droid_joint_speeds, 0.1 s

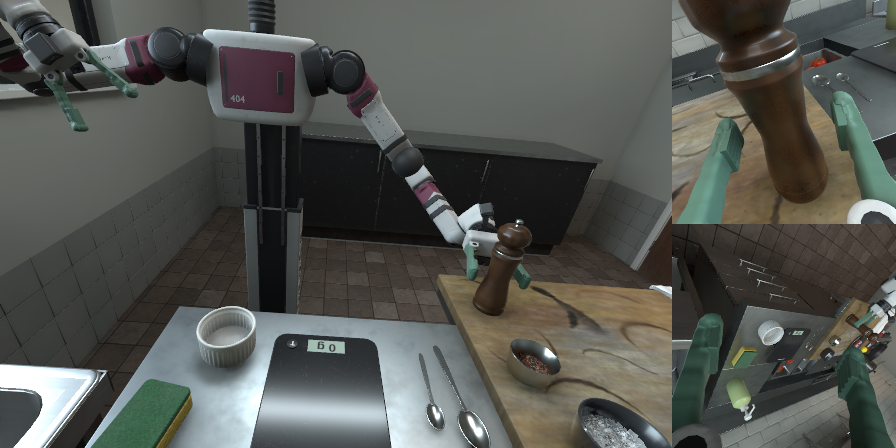R joints 26 71 112 -68 94 -150, 345 -230 324, 7 59 -80, -21 80 57, 100. L joints -1 43 47 -15 48 -127, 459 529 98, 98 -18 -10, -18 -98 0, 79. Torso joints 883. Camera 952 194 422, -90 3 -44, -1 100 8

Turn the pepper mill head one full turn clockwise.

[0.02, -0.04, -0.02, -0.02, 0.03, 0.00, 0.00, 0.14, -0.05, -0.16, -0.07, 0.05, -0.01, 0.57, 0.000]
